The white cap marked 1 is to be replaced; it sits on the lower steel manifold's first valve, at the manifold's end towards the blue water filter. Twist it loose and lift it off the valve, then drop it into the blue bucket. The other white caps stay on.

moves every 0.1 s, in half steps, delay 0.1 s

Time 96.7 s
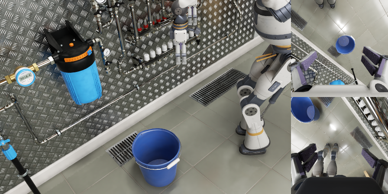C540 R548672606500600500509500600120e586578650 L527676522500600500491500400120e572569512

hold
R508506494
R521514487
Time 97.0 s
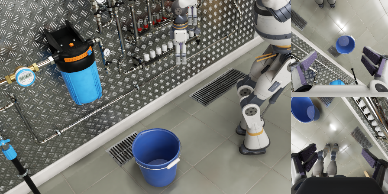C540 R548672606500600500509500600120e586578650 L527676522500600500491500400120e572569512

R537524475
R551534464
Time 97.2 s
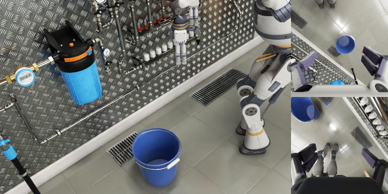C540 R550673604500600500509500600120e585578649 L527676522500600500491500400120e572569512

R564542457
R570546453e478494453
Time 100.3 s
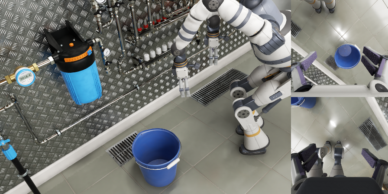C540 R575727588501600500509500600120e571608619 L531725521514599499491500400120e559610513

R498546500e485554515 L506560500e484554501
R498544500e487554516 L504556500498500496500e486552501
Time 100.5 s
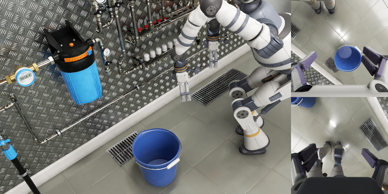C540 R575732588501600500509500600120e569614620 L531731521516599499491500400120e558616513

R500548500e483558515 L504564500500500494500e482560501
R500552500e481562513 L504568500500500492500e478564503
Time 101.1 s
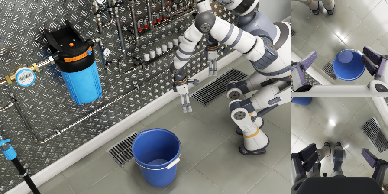C540 R575747588503600500509500600120e564631624 L533750521522598498491500400120e552633514

R502546500e488550506 L502552500500500496500e488550502
R502534500500500496500e492540508 L502538500e492538500
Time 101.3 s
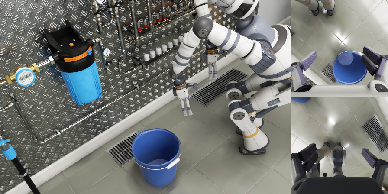C540 R575752588505600499509500600120e562637624 L533756521523597498491500400120e550639514

R502520500 L502524500500500498500e494524500
R500508498
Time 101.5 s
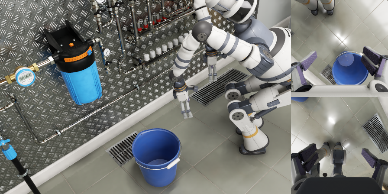C540 R575755588506600500509500600120e561641625 L533759521524597498491500400120e549643514

hold
L500502500
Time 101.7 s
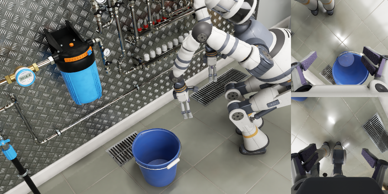C540 R575755588506600500509500600120e561642625 L533760521524597498491500400120e549644514

hold
hold
L496498508502496498460
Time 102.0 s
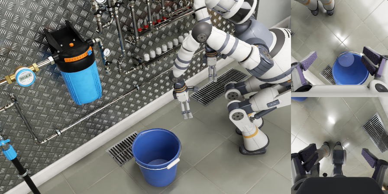C540 R575755588506600500509500600120e561642625 L533760521524597498491500400120e549644514

L489494520506490494460
L479486535512480488460
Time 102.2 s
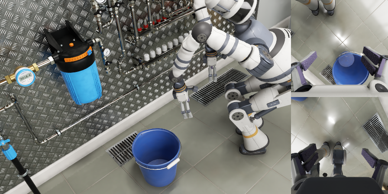C540 R575755588506600500509500600120e561642625 L533759522525597499493501400120e549644514

L470480551519470485500
L461472567525460481500
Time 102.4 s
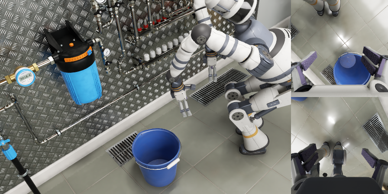C540 R575755588506600500509500600120e561642625 L530758526529596505500505400119e548645512

L455466578529454477460
L451464586531450475460
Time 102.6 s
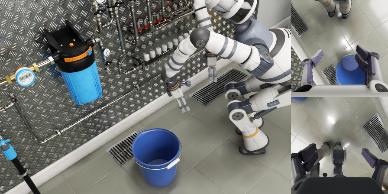C540 R575755588506600500509500600120e561642625 L526755533534593517515513402081e547647509

L446462588531448475462
L446462588533448475500
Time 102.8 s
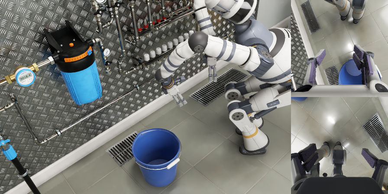C540 R575755588506600500509500600120e561642625 L522751541537587532532520408080e544651507

L444460590533446475500
L444462590533446475500
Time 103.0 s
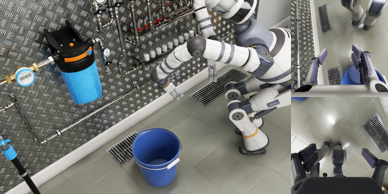C540 R575755588506600500509500600120e561642625 L516747549537580547549526417061e543655505

L444460590533446475500
L444460588533446475500
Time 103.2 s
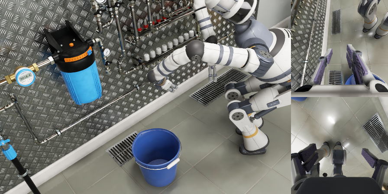C540 R575755588506600500509500600120e561642625 L511743558534571561565529430042e541659504

L445460586533446475500
L442462588533446475500
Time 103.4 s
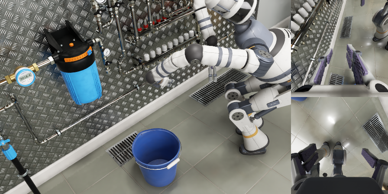C540 R575755588506600500509500600120e561642625 L506739566528562574578530445042e540663503

L442462588533446473500
L442462588533446475500
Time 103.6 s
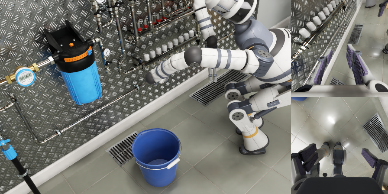C540 R575755588506600500509500600120e561642625 L500736575519551584589527463042e539666503

L444464588533446475500
L446468588531446475500
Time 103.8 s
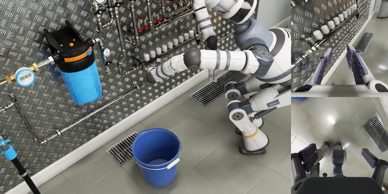C540 R575755588506600500509500600120e561642625 L495732583508540591596522482042e538669503

L449472586531448475500
L455478580527452477500
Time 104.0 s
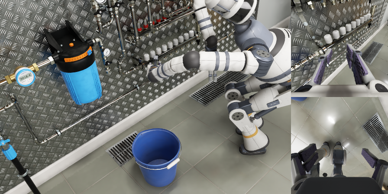C540 R575755588506600500509500600120e561642625 L490729592495531595599515500042e538672504

L463488569523460481500
L476496551517470487500
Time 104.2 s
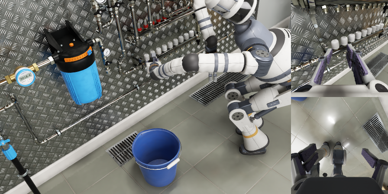C540 R575755588506600500509500600120e561642625 L485726599483523596598507516042e537676505

L487502533512480492500
L493502516506488496500
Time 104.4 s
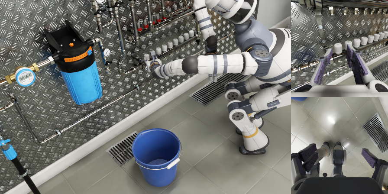C540 R575755588506600500509500600120e561642625 L483726604475519595597502525042e537680507

hold
hold
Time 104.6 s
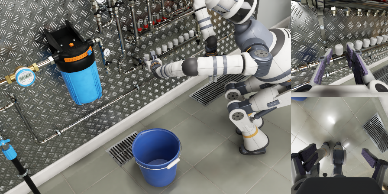C540 R575755588506600500509500600120e561642625 L482726605472518594596500528042e537682507

hold
L495504514
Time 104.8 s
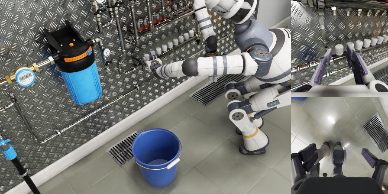C540 R575755588506600500509500600120e561642625 L482726605472518594596500529042e537682507

L491506528500502500500
L486510539500504500500
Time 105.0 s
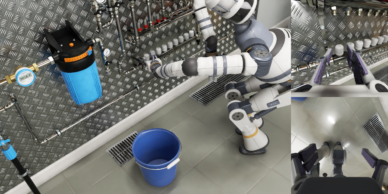C540 R575755588506600500509500600120e561642625 L482727607472518594596500528042e537682508

L484510543500506500500
L486508543500506500500
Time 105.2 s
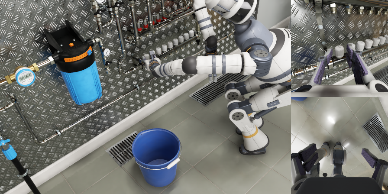C540 R575755588506600500509500600120e561642625 L481727611474517595596500527042e537684513

L488508540500506500500
L491506528
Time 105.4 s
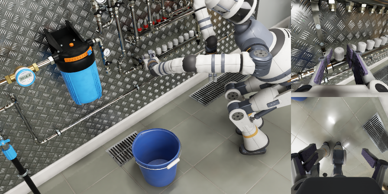C540 R575755588506600500509500600120e561642625 L479728615476517596597500524042e538686520

L495504520
L498500510500500500500
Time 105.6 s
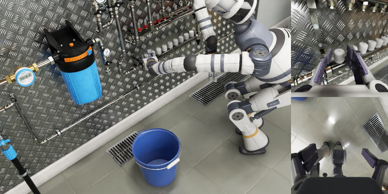C540 R575755588506600500509500600120e561642625 L479729617478518596597500523042e540689525

hold
hold
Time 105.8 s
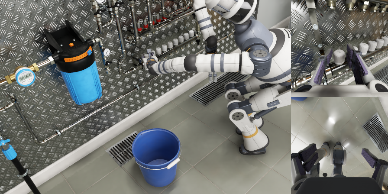C540 R575755588506600500509500600120e561642625 L478729618478518596597500522042e540690526

L498500498500500500481
hold
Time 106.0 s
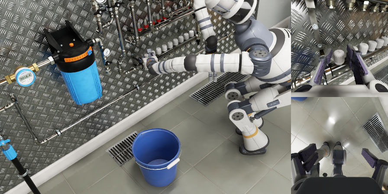C540 R575755588506600500509500600120e561642625 L478729618478518596597500522042e540690526

hold
hold
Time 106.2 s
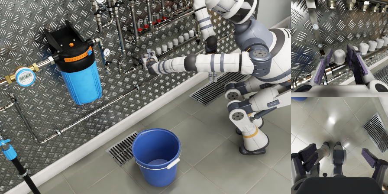C540 R575755588506600500509500600120e561642625 L478729618478518596597500522041e540690527

hold
hold
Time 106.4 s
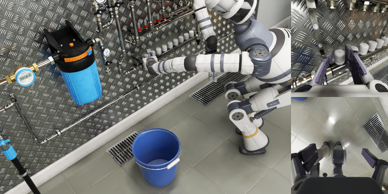C540 R575755588506600500509500600120e561642625 L478729618478518596597499523031e540690527

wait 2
L500502500500482502500
L502502502500468502500
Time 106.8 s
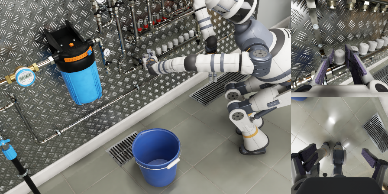C540 R575755588506600500509500600120e561642625 L478729618478518596597499523031e540690527

L502502502498466500500
L500500500498476500500e496526456
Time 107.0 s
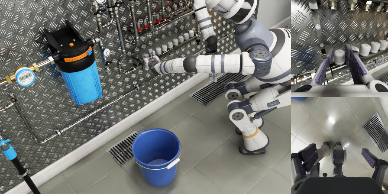C540 R575755588506600500509500600120e561642625 L478729618467516593594500533031e539689521

L502500502500482500500
L504498502500482500500
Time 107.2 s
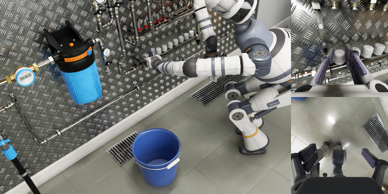C540 R575755588506600500509500600120e561642625 L479729618459517590591500541031e538692516

L508498506500478500500
L506500506500468500510
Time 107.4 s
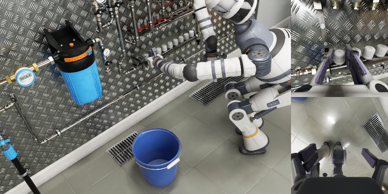C540 R575755588506600500509500600120e561642625 L479729618454517587588500547031e538695515

L504500502500472500506
L504502502500484500500
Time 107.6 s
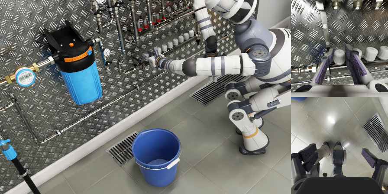C540 R575755588506600500509500600120e561642625 L479729618445517581583500556031e538687518

L502502500
L500500500500502500496
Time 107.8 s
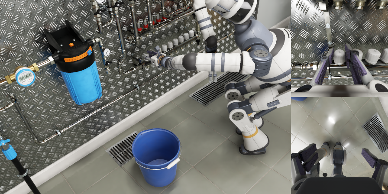C540 R575755588506600500509500600120e561642625 L479729619439517577578500562037e539684521

L498500500500500498500
L492500500500494500500
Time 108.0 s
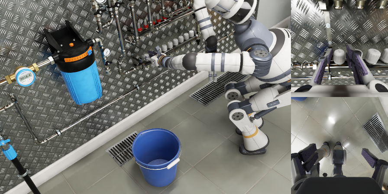C540 R575755588506600500509500600120e561642625 L479729619439517577578500562035e539684521

L488500508500494500500
L479500517
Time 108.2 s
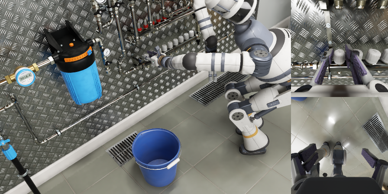C540 R575755588506600500509500600120e561642625 L479729619438518576578500563033e539684522

L483500519
L495500516
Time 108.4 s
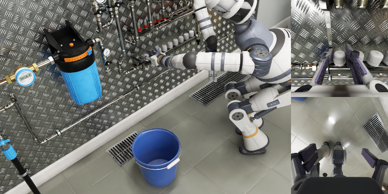C540 R575755588506600500509500600120e561642625 L477729620437518576577500564034e539685524

L512498502
L522498489
